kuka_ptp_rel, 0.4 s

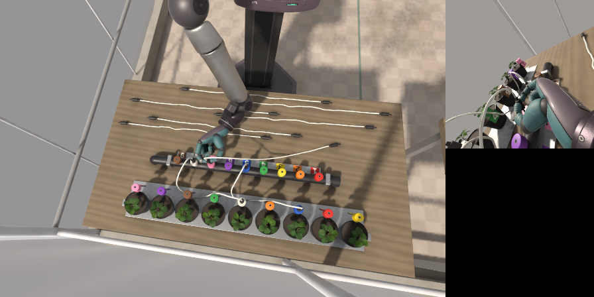R joints 31 86 28 93 6 -78 56, 663 -121 83, 96 15 -24, 15 -99 -4, 0, tips 23 38 106, 18 58 107, 6 46 62, -10 44 56, -22 42 51. Torso joints 795. Base. Camera 867 10 909, -30 -11 -95, -14 99 -7

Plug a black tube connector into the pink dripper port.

PTP_REL {A1 0.24, A2 -1.27, A3 0.37, A4 1.08, A5 0.47, A6 0.12, A7 -0.34}
SET_thumb({thumb_x -4.8, thumb_y -15.0, thumb_z 12.5})
SET_index({index_x -3.7, index_y 10.2, index_z 11.5})
SET_middle({middle_x 0.0, middle_y 0.5, middle_z -0.9})
SET_ring({ring_x -0.4, ring_y 0.5, ring_z -1.4})
SET_little({little_x 0.3, little_y 1.1, little_z -1.1})
